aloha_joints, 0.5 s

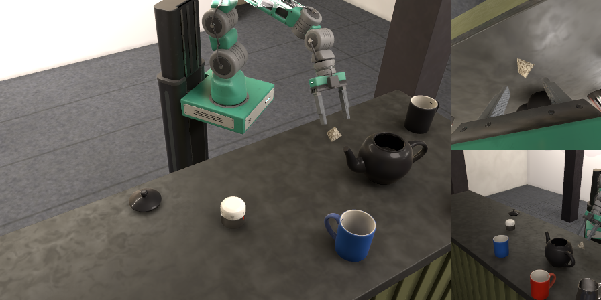R joints -2 -12 16 115 28 30 22, 527 -122 1055, 45 -38 -81, 65 76 0, 75. Torso joints 513. Camera 809 -1348 1899, -39 68 -63, 87 49 -1
[-0.040, -0.216, 0.286, 2.004, 0.481, 0.522, 0.390, 0.68, 0.513]

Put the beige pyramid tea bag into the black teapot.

[-0.039, -0.175, 0.343, 2.029, 0.453, 0.414, 0.451, 0.46, 0.513]
